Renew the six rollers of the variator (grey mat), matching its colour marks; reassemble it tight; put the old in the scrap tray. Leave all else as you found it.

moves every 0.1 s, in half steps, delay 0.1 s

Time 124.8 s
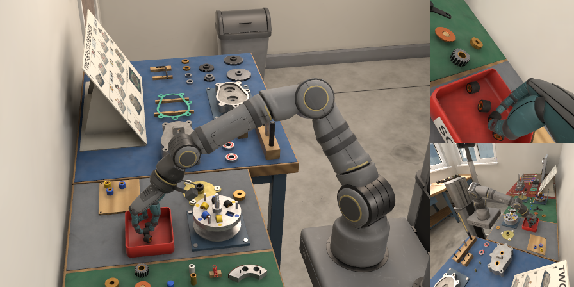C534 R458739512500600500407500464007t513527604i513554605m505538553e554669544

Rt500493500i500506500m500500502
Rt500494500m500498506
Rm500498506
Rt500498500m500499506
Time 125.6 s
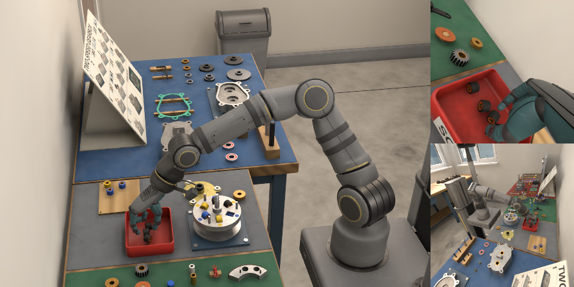C534 R458738512500600500407500464017t513519604i513560605m505537561e554669544

R488450531488534497500
R481464552479556496500
R475482566473572498500e506490485
R472494573472580499500
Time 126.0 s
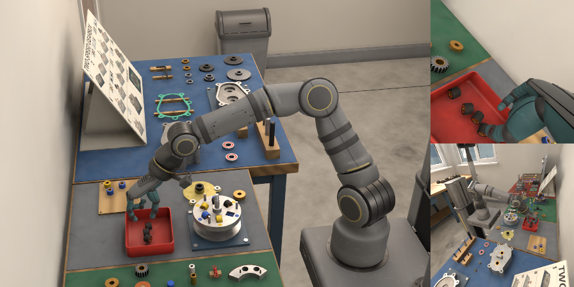C534 R456732518501600491401500487017t513519604i513560605m505536562e556667541

R473498575470582503500
R473500578471582504500
R475500576472582509500
R475500576472584513500
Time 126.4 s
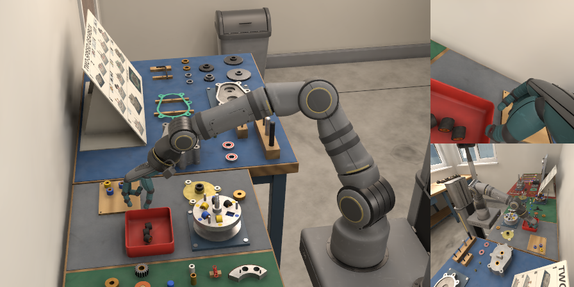C534 R451731529493597477405500531017t513519604i513560605m505536562e556665538

R476500575475584516500
R477500572474584519500
R477500572478584521500
R477500570480584523500
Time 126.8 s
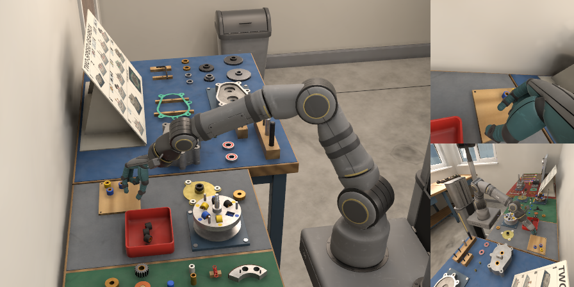C534 R447732539476593471424500565017t513519604i513560605m505536562e555664533

R479500566484578525500
R480500560486572525500
R483498550491560522500e474508465
R486498538493548518500e476510475
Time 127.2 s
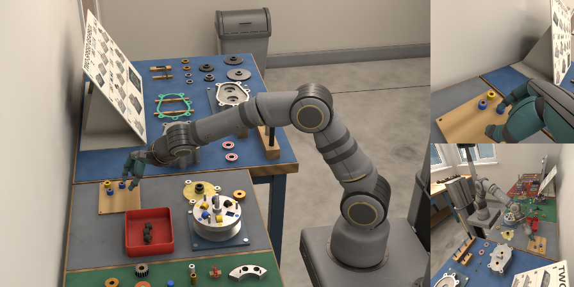C534 R443732550452585478459500591017t513519604i513560605m505536562e550665524

R491498524497532512500
hold
hold
hold
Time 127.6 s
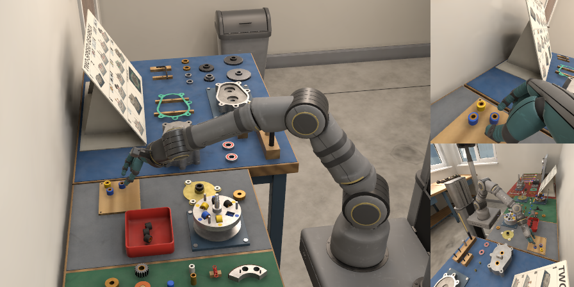C534 R441731553445582484472500596017t513519604i513560605m505536562e548666522

hold
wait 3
R492506516t500503500i500497500
R485512526t501507499i501493499m500500499
R483522530t500502500i500498500m499500500
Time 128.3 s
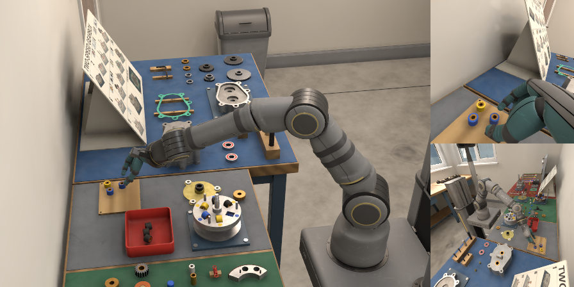C534 R441732554445582484472500596016t513520604i513560605m505536562e548666522

R486528521t500499500m500500501
R494534512m500500501
R496532505
R498530501
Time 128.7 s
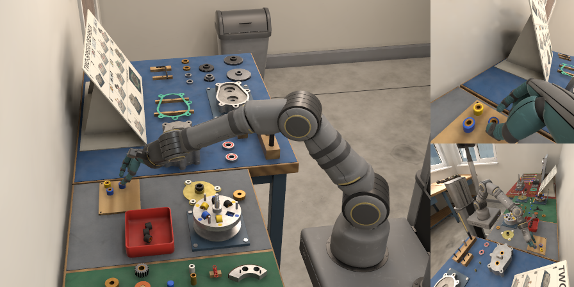C534 R439735557445582484472500596013t513521604i513557605m505536563e545668524

R500526500
hold
R500510500
hold
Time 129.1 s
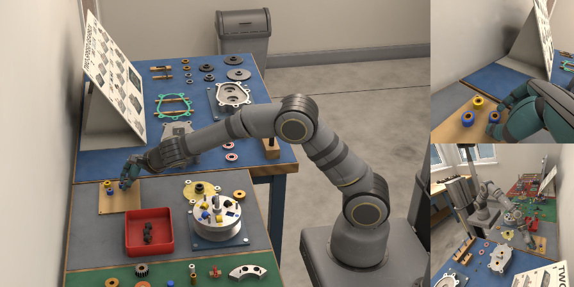C534 R439740558445582484472500596014t513521604i513557605m505536563e543670523

hold
hold
Rt500505500i500495500
hold
Rt500505500i500494500
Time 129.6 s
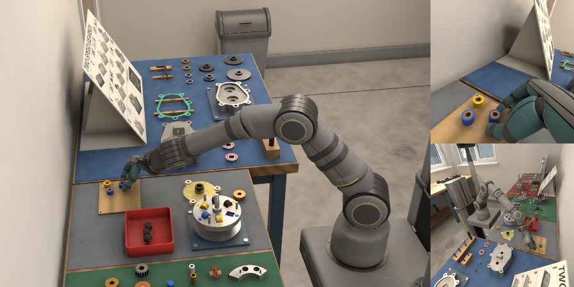C534 R439740558445582484472500596011t513523604i513555606m505536563e543670523

Rt499504500i500494500
Rt499500500i500498500
Rt500504499i501495498m500500499
R500502500499500498500t500507498i501493497m500500497
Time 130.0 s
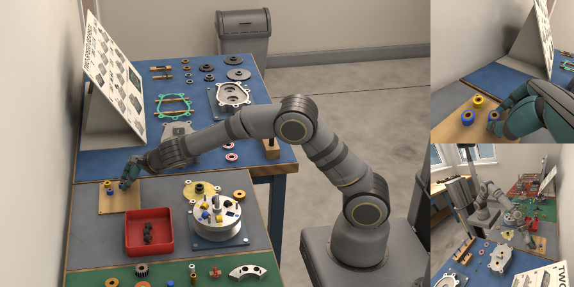C534 R439740558445582484472500596007t513524605i513552606m505536563e543670523

Rt500505499i500496499
R500482500t500504499i500498499m500500497
R500450500m500500497
R517424490504494489500i501497499
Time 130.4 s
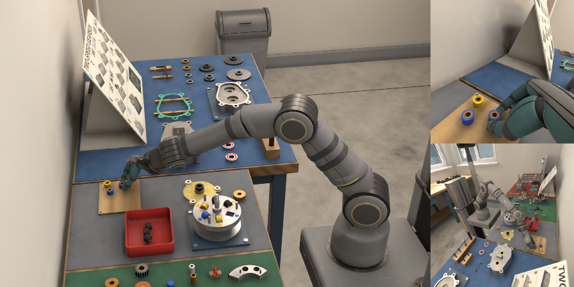C534 R439739558445582484472500596007t513525605i513552605m505537559e543670523

R549416469511482472500
R579422446518468454500
R601436428523458440500
R612448419529454436500
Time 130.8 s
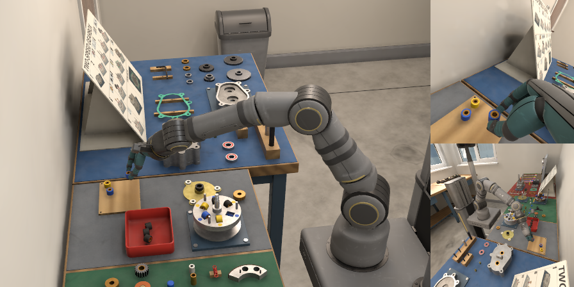C534 R449726552463592486461499592006t513525604i513552605m505537557e553663524

R617456416533452433500t500505499i500494499m500500499
R620460413538452437500i500494498m500500498
R620462413541452437500t500506498i501493498
R622464412546452441500t500508498i501493498m500500498
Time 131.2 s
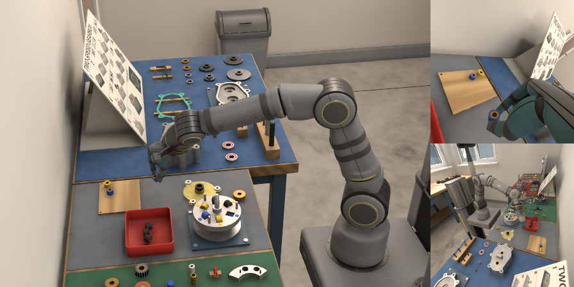C534 R468720539497600499439499579006t513525604i513551605m505537556e564657519

R620464410550452443500m500500498
R622464412555452447500i501492498
R623466411557452450500m500501498
R624470412561454455500
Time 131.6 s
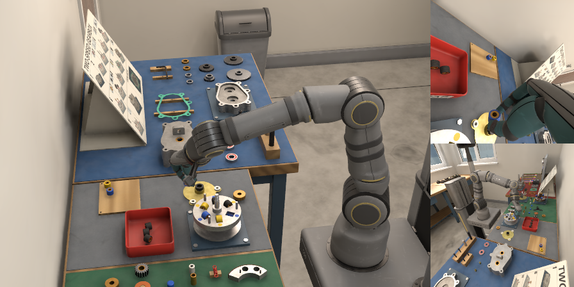C534 R485715528519595525422499563006t513526604i513551605m505537554e573655515

R626474411562454459500
R610500423555460467500
R581540445542470476500
R546572468526482485500
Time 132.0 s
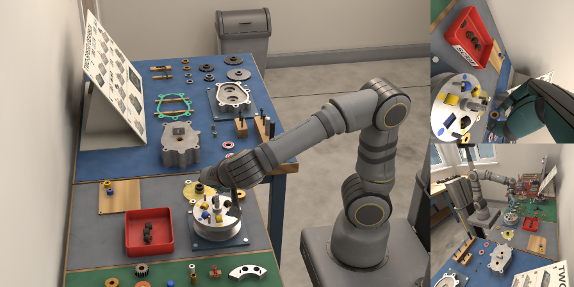C534 R504712516527577558410500543006t513526604i513551605m505538553e584654511

R518582487514490492500t501507498i501494498
R503566498t501508498i501493498
R498540501
R498520501t500506498i501495498
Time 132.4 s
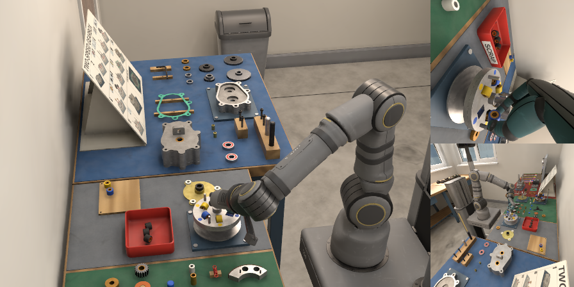C534 R508724514527570566407500537006t513526604i513551605m505538553e581654511

Rt500504499i501496499m500500502
Rm500499503
hold
Rm500500502
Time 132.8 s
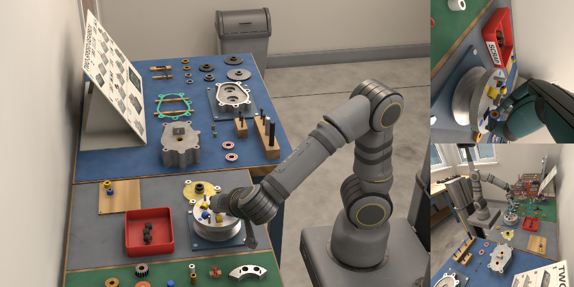C534 R508725514526571566407500537006t513525604i513552606m505537555e581654511

R498502501t500505498i500494498
R497506502t500506498
R496508505i501493498m500500499
R498508507
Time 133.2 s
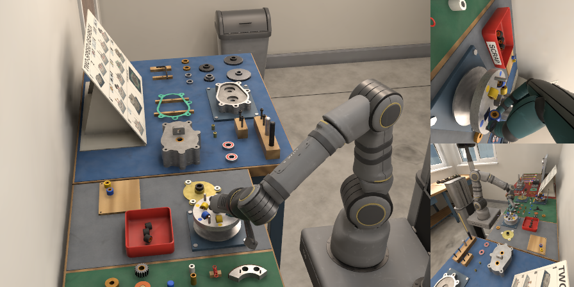C534 R507726514527571566407500537006t513526604i513551605m505537556e580654511

R500506507
R501506504
R500506503
R497506500
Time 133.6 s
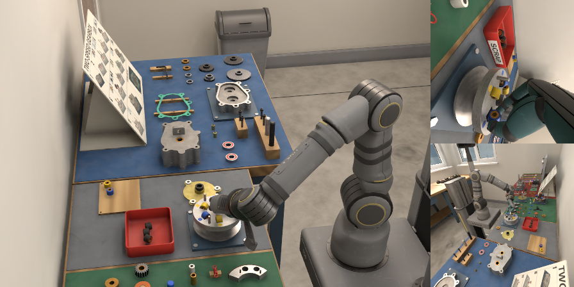C534 R508726515526571566407500537006t513525604i513551605m506537555e580654511

hold
hold
hold
hold
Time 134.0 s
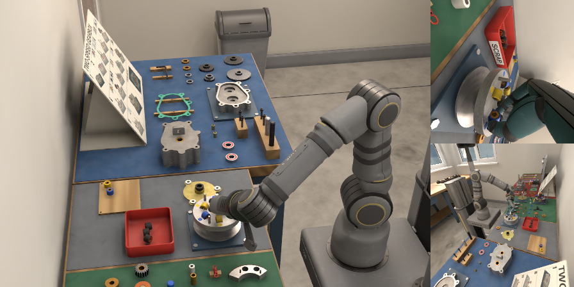C534 R507727514526571566407500537006t513525604i513551605m506537555e579654511

Rt500503499i500497499
Rt501500500i500499500
Rt500499500i500501500
Rt500499500i500502500
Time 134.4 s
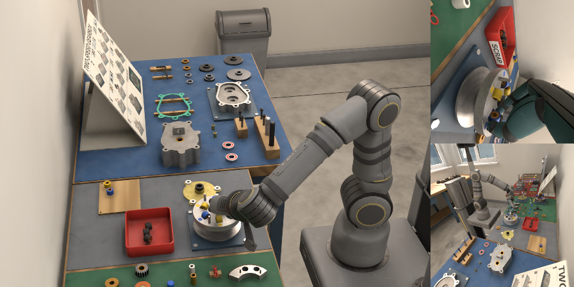C534 R507727514526571566407500537007t513524604i513552605m506537555e579654511

Rt500498500i500503500
hold
Ri500503500
Rt500501500i500503500
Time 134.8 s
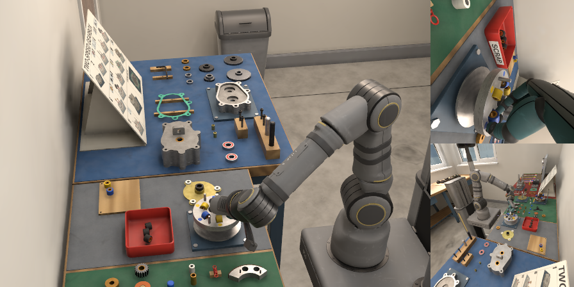C534 R507727514526571566407500537010t513522604i513552605m506537555e579654511

hold
Ri500504501
R500484500
R503456498i499504501
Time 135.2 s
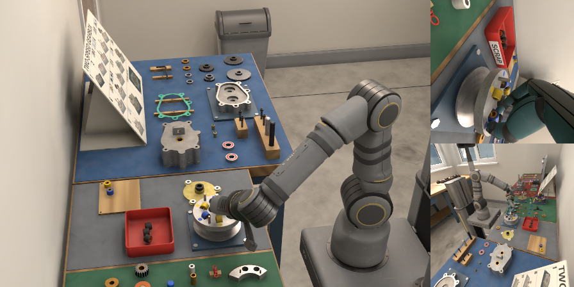C534 R507727514526571566407500537010t513523604i513554605m506537555e580654511

R504430502494506505500i499503500
R503418508484516509500m500500502
R500432517472530516500t499499500
R495462524461542521500
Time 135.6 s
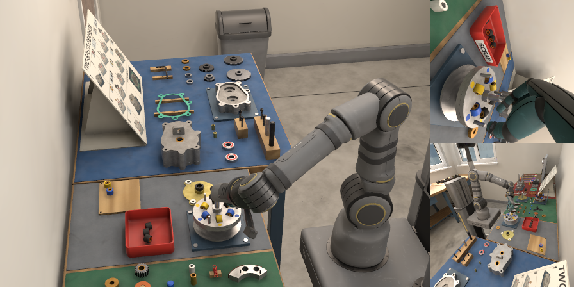C534 R508716515528576559410499543011t513523604i513557605m506537557e586654511

R494490529454548529500i500499500m500500502
R494508532452552533500i500499500
R495516534453554537500m500500502e528502494
R498518534455556541500m500500502
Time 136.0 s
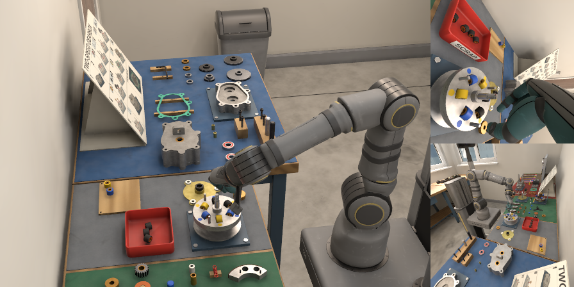C534 R507716518526591531424500565011t513523604i513557605m506537558e589654511

R498518531461554544500
R499518528467550542500m500500502
R500516523473542538500
R500514520479534533500m500500502
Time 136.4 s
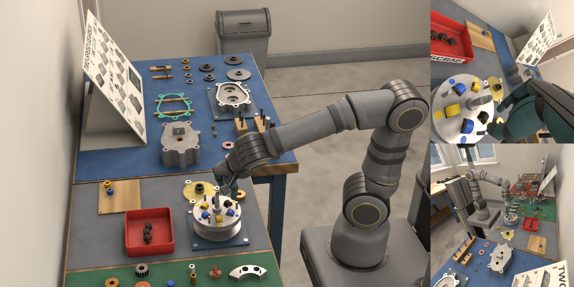C534 R507719522510599507445500584011t513523604i513556605m506537561e594655510

R500510513485524524500
hold
hold
hold
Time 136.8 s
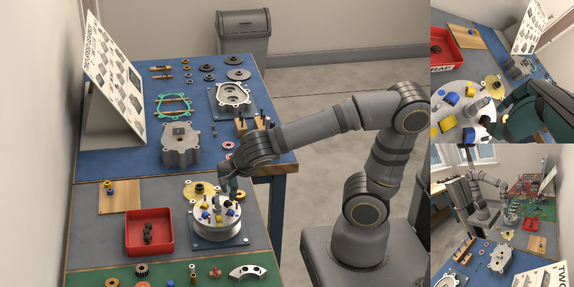C534 R507721523500600500454500589011t513523604i513556605m506537562e597655509

hold
hold
R498514501
R498526501
R500534503
